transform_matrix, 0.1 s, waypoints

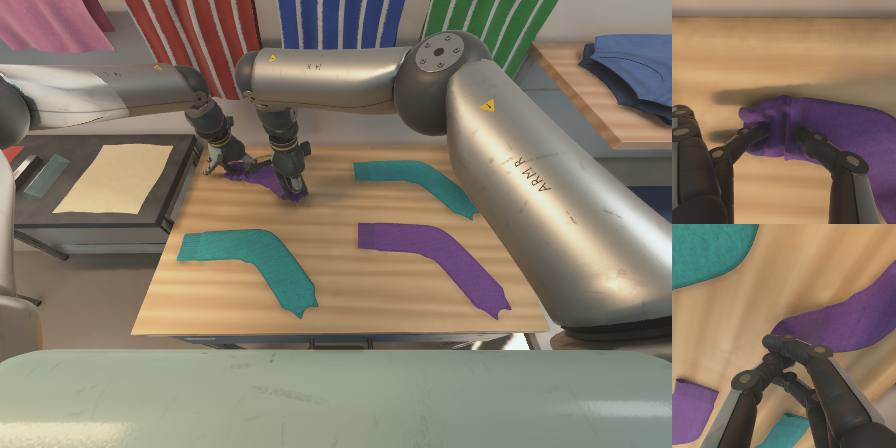R 568 113 867, 0 -1 -100, 86 51 0, 0, tips 0 5 142, 23 -13 139, 0 17 151, -23 -14 139. L 687 296 818, 24 1 -97, -6 -100 -2, 28, tips 0 22 144, 23 -99 132, 0 -24 146, -23 -100 132. Base. Head 0 57. Camera 124 2 1391, 54 0 -84, 0 -100 0
right matrix: -0.509 0.861 0.003 0.568 0.861 0.509 -0.005 0.113 -0.006 0.000 -1.000 0.867; gripper: 0.000; thumb: 0.000 0.005 0.142; index: 0.023 -0.013 0.139; middle: 0.000 0.017 0.151; ring: -0.023 -0.014 0.139
left matrix: 0.969 -0.057 0.242 0.687 -0.061 -0.998 0.010 0.296 0.241 -0.024 -0.970 0.818; gripper: 0.028; thumb: 0.000 0.022 0.144; index: 0.023 -0.099 0.132; middle: 0.000 -0.024 0.146; ring: -0.023 -0.100 0.132
base: 0.000 0.000 0.000
head: 0.001 1.002

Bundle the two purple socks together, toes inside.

right matrix: -0.515 0.857 0.002 0.568 0.857 0.515 -0.004 0.114 -0.005 0.000 -1.000 0.865; thumb: 0.000 0.025 0.126; middle: 0.000 -0.016 0.137
left matrix: 0.967 -0.065 0.244 0.686 -0.070 -0.998 0.009 0.292 0.243 -0.026 -0.970 0.815; gripper: 0.049; thumb: 0.000 0.034 0.146; index: 0.023 -0.103 0.128; middle: 0.000 -0.033 0.148; ring: -0.023 -0.103 0.129
head: 0.001 1.000
